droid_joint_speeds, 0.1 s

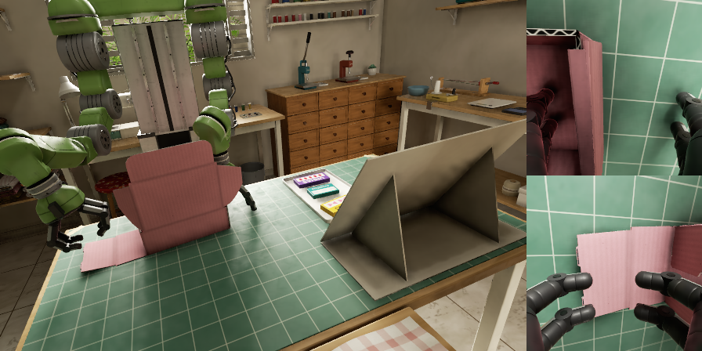R joints 9 -1 52 59 132 154 12, 511 -200 51, -5 28 -96, -18 94 28, 39, tips 18 -28 131, 18 28 130, -18 28 130, -18 -28 131. L joints -10 -17 55 73 124 141 54, 460 136 16, 1 1 -100, -17 99 1, 126, tips 19 74 147, 18 -73 147, -18 -74 146, -18 74 147. Torso joints 741. Base. Camera 1206 88 453, -89 19 -41, 25 96 -9

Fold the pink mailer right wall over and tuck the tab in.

[0.02, 0.10, -0.31, 0.16, 0.12, -0.37, 0.18, 0.69, 0.000, 0.000, 0.000, 0.000, 0.000, 0.000, 0.000, 0.000, 0.000, 0.000, 0.000, 0.000, -0.12, 0.11, -0.09, -0.14, -0.16, -0.02, 0.15, 0.00, 0.000, 0.000, 0.000, 0.000, -0.023, -0.007, 0.000, 0.000, 0.000, 0.000, 0.000, 0.000, -0.002, 0.001, 0.001, 0.01]
